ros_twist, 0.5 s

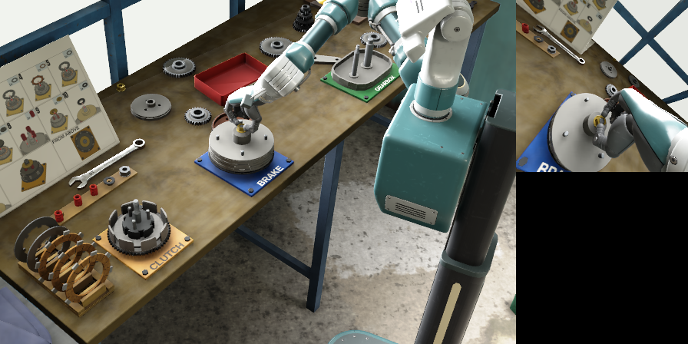R 498 -102 956, 0 1 -100, 96 -27 -1, 6, tips 18 31 107, 18 61 108, 6 43 65, -10 41 58, -21 40 53. Base. Camera -76 1145 2044, 29 -69 -67, -91 -42 3

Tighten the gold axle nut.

twist: {linear: {x: -0.001, y: 0.001, z: -0.002}, angular: {x: -0.01, y: 0.00, z: -2.02}}
gripper: {position: 0.000}
thumb: {thumb_x: 0.000, thumb_y: 0.000, thumb_z: 0.000}
index: {index_x: 0.000, index_y: -0.001, index_z: -0.002}
middle: {middle_x: 0.000, middle_y: 0.002, middle_z: -0.004}
ring: {ring_x: 0.000, ring_y: 0.002, ring_z: -0.002}
little: {little_x: -0.001, little_y: 0.003, little_z: -0.004}
cmd_vel: {linear: {x: 0.000, y: 0.000}, angular: {z: 0.000}}
